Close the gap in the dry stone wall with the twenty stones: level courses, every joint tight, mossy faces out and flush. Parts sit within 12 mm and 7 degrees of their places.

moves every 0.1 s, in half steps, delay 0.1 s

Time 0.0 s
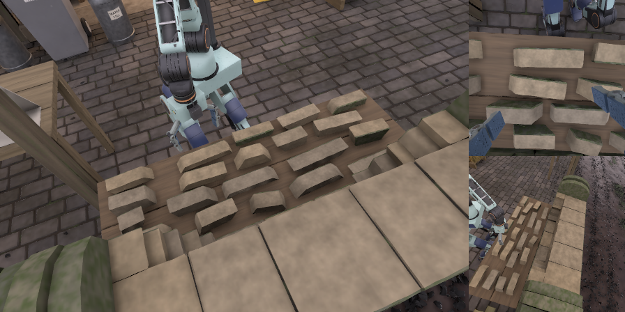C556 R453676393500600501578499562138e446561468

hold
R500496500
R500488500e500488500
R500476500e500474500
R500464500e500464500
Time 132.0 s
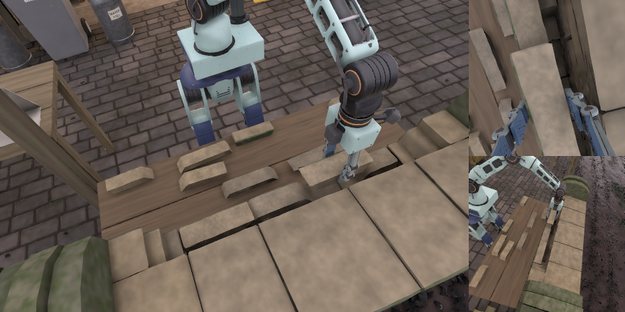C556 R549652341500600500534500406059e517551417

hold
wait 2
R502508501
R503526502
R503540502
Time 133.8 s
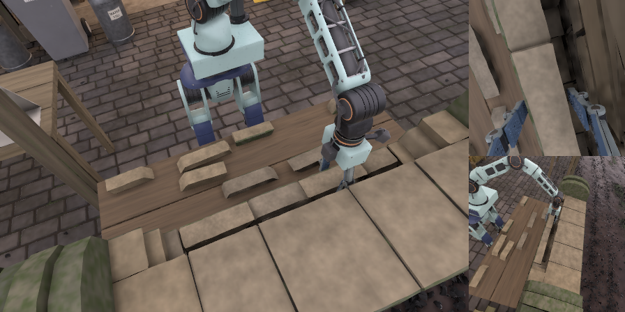C556 R550669342500600500534500406071e520558413

hold
hold
R500502500
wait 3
R498474499
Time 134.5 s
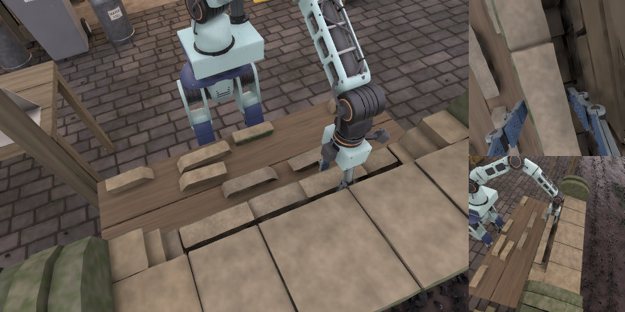C556 R550670342500600500534500406071e520558413

R496450502
R486434512
R471436523
R446458542
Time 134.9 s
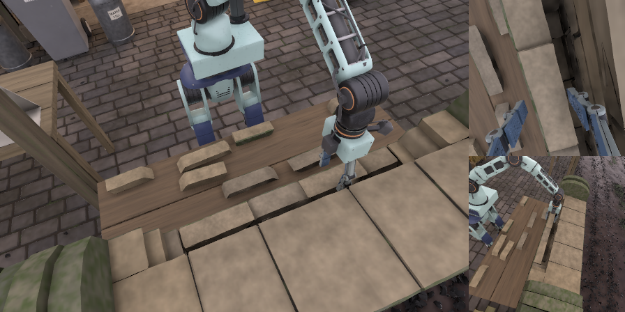C556 R549661343500600500534500406071e518553416

R424488557
R413508561
R410516559
R408528552500502503500
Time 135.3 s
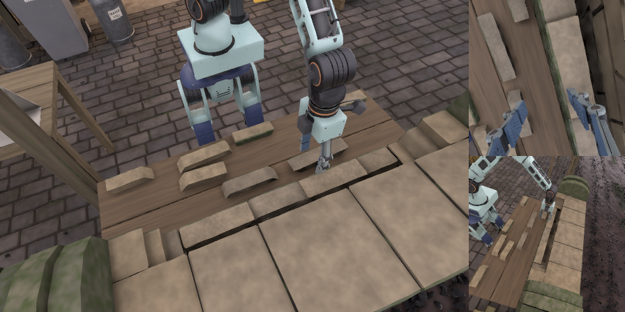C556 R534656354501600500534500406071e510540424

R408538545
R412550537502502501500
R410556533
R412560530502502501500
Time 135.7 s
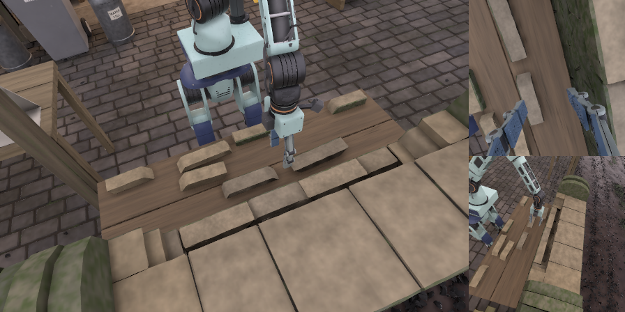C556 R515664364500600500533500406071e503534427

R415560530500502500500
R415560530500502500500
R414558528500502500500
R414560528
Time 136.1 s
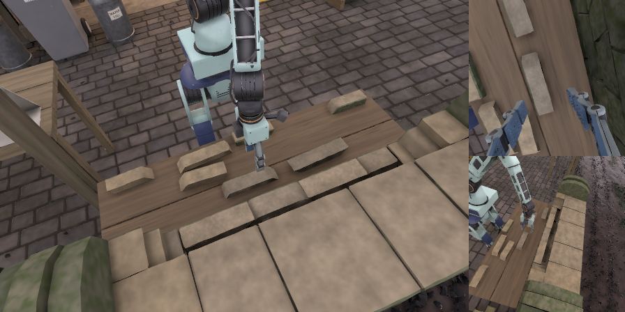C556 R496677370501600500532500405071e496535420

R415560527502504501500
R414560528
R412562530499502502500
R414560528499502502500
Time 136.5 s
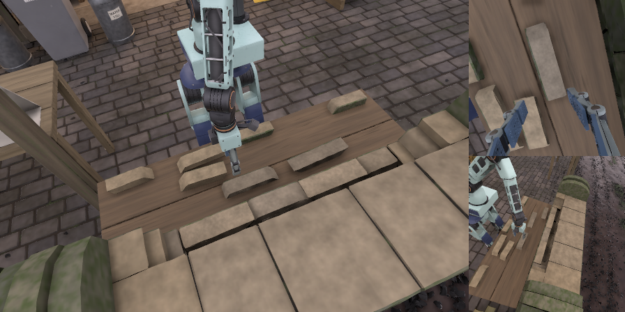C556 R477690376500600501530501405071e485540410

R412560527
R415558527500502500500
R419556528500504500500
R437544521
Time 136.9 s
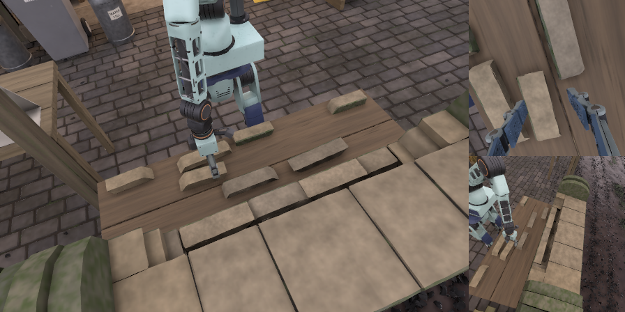C556 R458704383500600501529501404071e466548401

R455532515
R475516509
hold
hold
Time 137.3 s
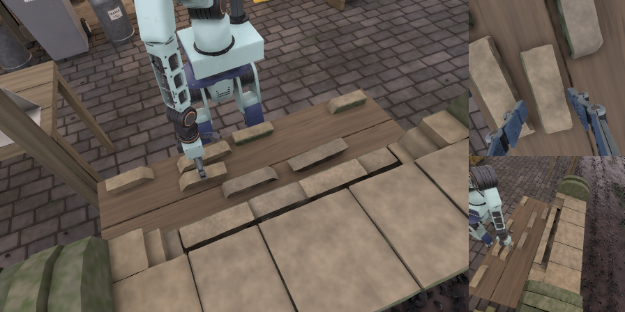C556 R448711386500600501527501404071e453554398

hold
hold
hold
R496516499
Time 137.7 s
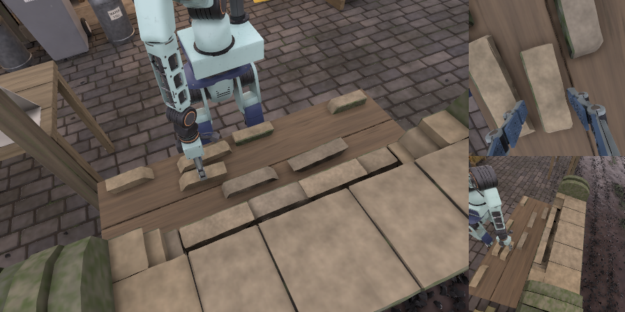C556 R448711386500600500527501404071e453554398

R493532499
R496540499
R500540500498500499500
R502534501
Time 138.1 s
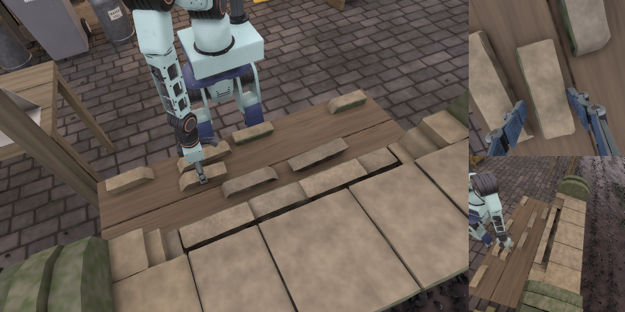C556 R447718386500600501528501404071e451559395

R500528500
R500516500
hold
hold
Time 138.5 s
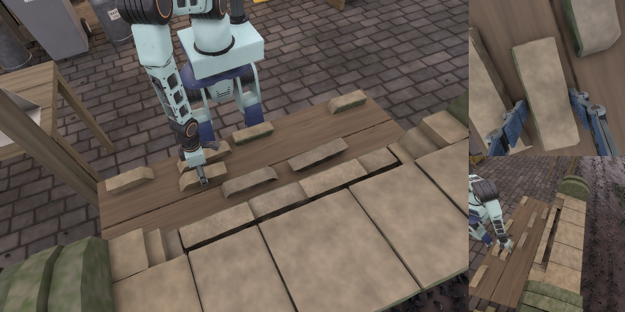C556 R447723386500600500528500404071e448565393

R500500500500500500473
hold
hold
hold
